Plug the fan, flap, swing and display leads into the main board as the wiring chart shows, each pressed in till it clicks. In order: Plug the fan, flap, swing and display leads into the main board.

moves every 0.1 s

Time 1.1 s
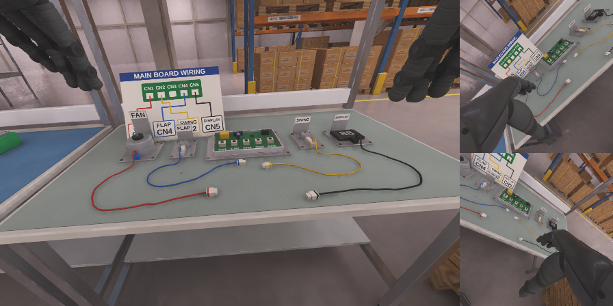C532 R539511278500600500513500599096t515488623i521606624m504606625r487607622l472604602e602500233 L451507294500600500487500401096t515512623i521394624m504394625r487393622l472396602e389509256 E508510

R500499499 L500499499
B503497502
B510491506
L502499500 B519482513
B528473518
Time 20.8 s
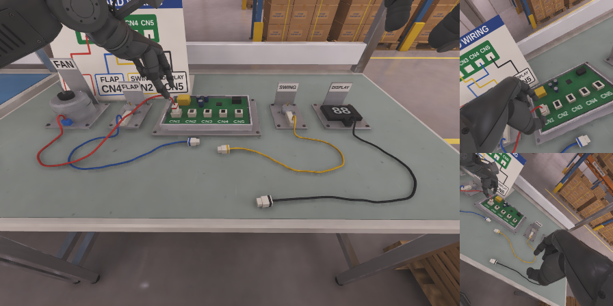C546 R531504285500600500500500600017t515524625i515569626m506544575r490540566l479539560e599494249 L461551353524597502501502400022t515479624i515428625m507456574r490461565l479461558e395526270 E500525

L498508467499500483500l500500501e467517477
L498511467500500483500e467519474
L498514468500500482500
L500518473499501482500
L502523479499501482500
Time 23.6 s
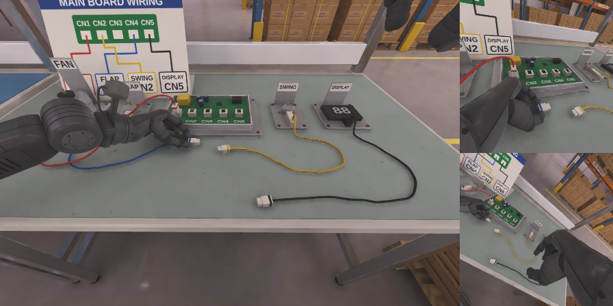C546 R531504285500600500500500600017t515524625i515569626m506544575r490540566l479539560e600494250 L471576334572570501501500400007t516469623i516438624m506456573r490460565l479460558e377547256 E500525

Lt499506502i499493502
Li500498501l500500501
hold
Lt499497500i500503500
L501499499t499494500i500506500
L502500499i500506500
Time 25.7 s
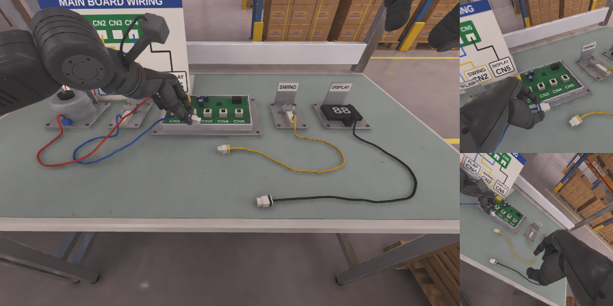C547 R531504285500600500500500600017t515524625i515569626m506544575r490540566l479539560e599494249 L475558337541591500501500400005t515468624i515440626m507456565r490459558l479459552e391529267 E500525

L511471507500500519500i501509497m500499498r499499499l500499499
L513475509500500519500
L516482513500500519500t501490497r499499499
L519487517500500519500t502488496i502511496r500498499
L522491519500500519500t502486496i502513496
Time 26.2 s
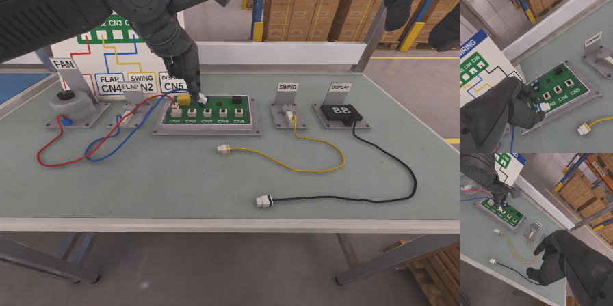C547 R531504285500600500500500600017t515524625i515569626m506544575r490540566l479539560e599494249 L481547343508600499501499400006t515468624i516440625m507455563r490458556l478458551e412515276 E500525

L523495521500500519500t502484495i503515495e559485513
L524496523501500519500t501483494i503517494
L523497523501500519500t501481494i503519493
L521503519501500519500
L518509516500500519500t502482494
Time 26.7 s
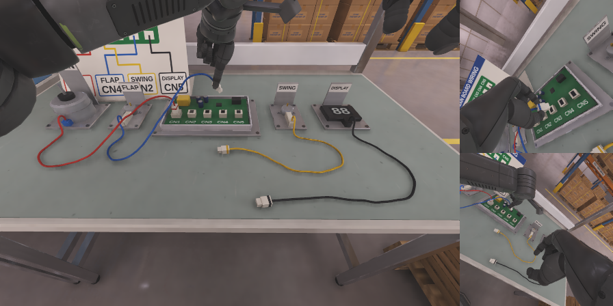C546 R531505285500600500500500600017t515524625i515569626m506544575r490540566l479539560e599494250 L491547355473596499501499400005t515467624i516440626m507455563r490457556l478458551e444512281 E500525

L512518511501500519500e545521506
L507525506501500518500e534529508
L503528502500500516500e523528506
L502524500500501513500t501487496i502513496e517524505
L500517498501501509500t501492497i502508497e510517504
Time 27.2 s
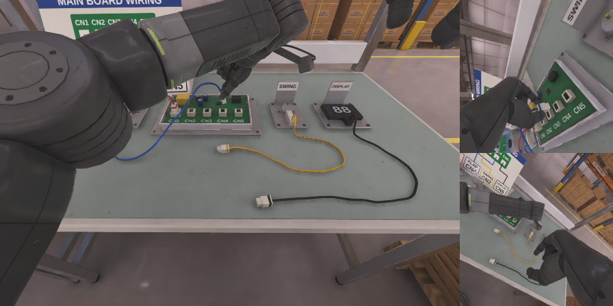C547 R531504285500600500500500600017t515524625i515569626m506544575r490540566l479539560e599494249 L494558358445584498501499400005t516467624i515440626m507455563r490457556l478458551e460523283 E500525

L500512498500500506500e508515502
L499505499500500503500i501509497e505508501
L499503499t501491498
hold
L499498498
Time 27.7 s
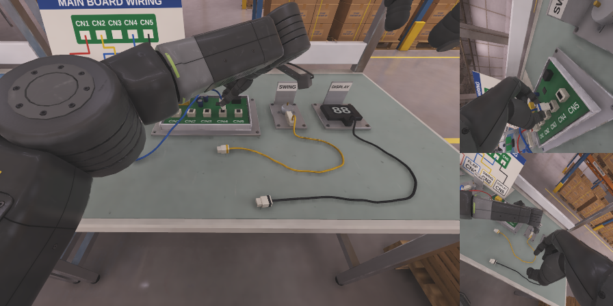C547 R531504285500600500500500600017t515524625i515569626m506544575r490540566l479539560e599494249 L494561358441581499501499400006t516468624i515440625m507455563r490457556l478458551e462526284 E500525

hold
hold
L498500499
hold
hold
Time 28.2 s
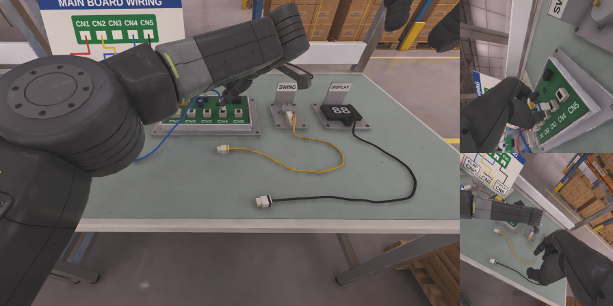C547 R531504285500600500500500600017t515524625i515569626m506544575r490540566l479539560e599494249 L494561358441581499501499400006t516468624i515440625m507455563r490457556l478458551e461526284 E500525

hold
L499501498500501505500
L500503499500502509500e511511500
L501505499500502507500
L499504499
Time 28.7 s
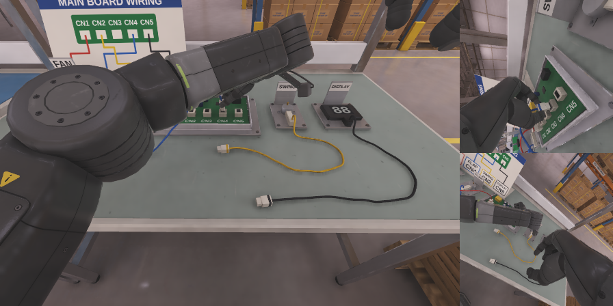C547 R531504285500600500500500600017t515524625i515569626m506544575r490540566l479539560e599494249 L494562358435576500499499400006t516468624i515440625m507455563r490457556l478458551e464529285 E500525

L497501498
L496501498
L498501498
L499502499
Lt500490497i502510497
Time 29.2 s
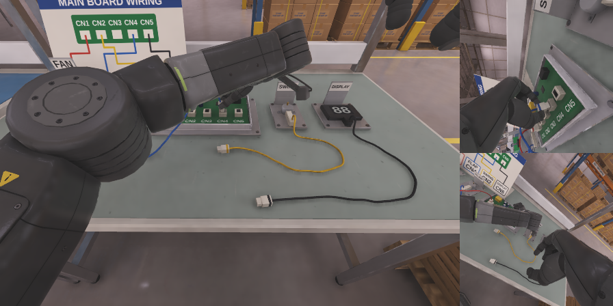C547 R531504285500600500500500600017t515524625i515569626m506544575r490540566l479539560e599494249 L494563358434575500499499400006t516468624i515439625m507455563r490457556l478458551e463529285 E500525

Lt501489497i502512497
Lt501487496i502514495
Lt502485495i503516494
L499500499500500499500t502484495i503517494
L499499499500500492500t502485495
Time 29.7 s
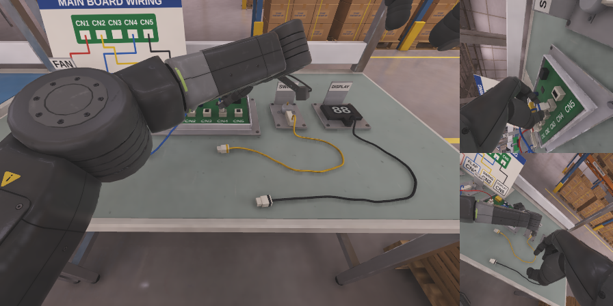C547 R531504285500600500500500600017t515524625i515569626m506544575r490540566l479539560e599494249 L494564358434575500499499400005t515467624i516440625m507455563r490457556l478458551e463529285 E500525

L499499498499500484500t502486496i502515495
L498498498499500480500t503487496i502514495
L498498499500500480500t503488497i502513496
L498499499500500479500
L498499498500500479500t503489497i502512496
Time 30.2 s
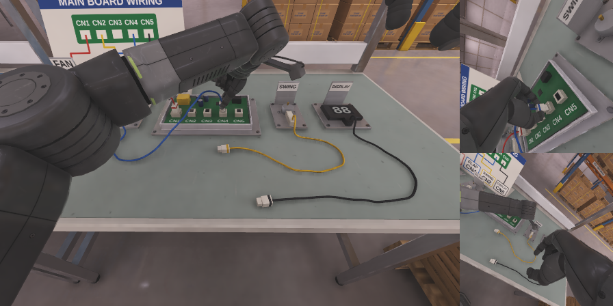C547 R531504285500600500500500600017t515524625i515569626m506544575r490540566l479539560e599494249 L494564358461592500499500400005t515467624i515440625m507455563r490457556l478458551e449529287 E500525

L497499498500500479500
L496499499500500481500
L497498499499500487500
Le494500499
hold
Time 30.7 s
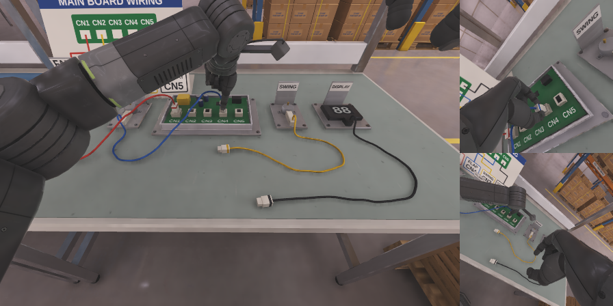C547 R531504285500600500500500600017t515524625i515569626m506544575r490540566l479539560e599494249 L494564358486599500499499400005t516467624i516440625m507455563r490457556l478458551e438533288 E500525

hold
Lt501492498i501508498
Li501509497
Lt502490497i502510497
Lt502485496i502515495m500501501
